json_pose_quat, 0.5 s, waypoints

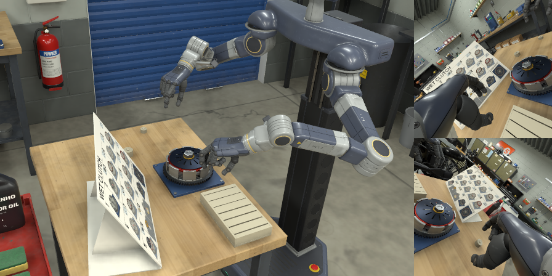R 495 -176 187, 28 12 -95, 87 38 31, 39, tips 15 9 124, 15 84 125, 6 44 74, -10 40 66, -21 40 59. L 569 209 172, 22 -21 -95, -68 67 -30, 45, tips 15 -17 124, 24 -77 126, 6 -77 125, -10 -40 66, -22 -39 59. Base. Camera 1232 1084 950, -49 -69 -53, -83 55 5
{"right": {"position": [0.495, -0.176, 0.187], "rotation": [0.086, 0.542, 0.826, 0.131], "gripper": 0.039, "thumb": [0.015, 0.009, 0.124], "index": [0.015, 0.084, 0.125], "middle": [0.006, 0.044, 0.074], "ring": [-0.010, 0.040, 0.066], "little": [-0.021, 0.040, 0.059]}, "left": {"position": [0.569, 0.209, 0.172], "rotation": [0.060, -0.383, 0.911, -0.142], "gripper": 0.045, "thumb": [0.015, -0.017, 0.124], "index": [0.024, -0.077, 0.126], "middle": [0.006, -0.077, 0.125], "ring": [-0.010, -0.040, 0.066], "little": [-0.022, -0.039, 0.059]}, "base": [0.000, 0.000, 0.000]}

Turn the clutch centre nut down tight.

{"done": true}
